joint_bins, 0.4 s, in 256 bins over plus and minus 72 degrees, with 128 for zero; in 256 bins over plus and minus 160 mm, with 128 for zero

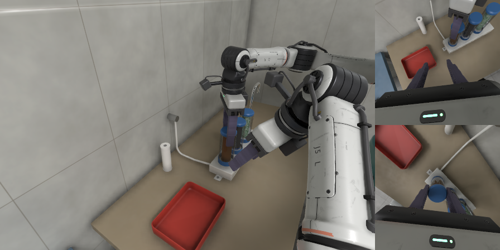R joints 94 7 -84 68 -88 98 33, 517 -4 147, 0 0 -100, 48 -88 0, 54. L joints 67 47 -43 133 75 -102 -136, 430 154 208, 45 -23 -86, -47 -88 0, 60. Torso joints 296. Base. Camera 372 557 549, 40 -75 -53, -89 -46 -2

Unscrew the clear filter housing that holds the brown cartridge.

128 128 129 128 128 128 45 89 128 128 128 128 128 128 128 120 128 128 128 128
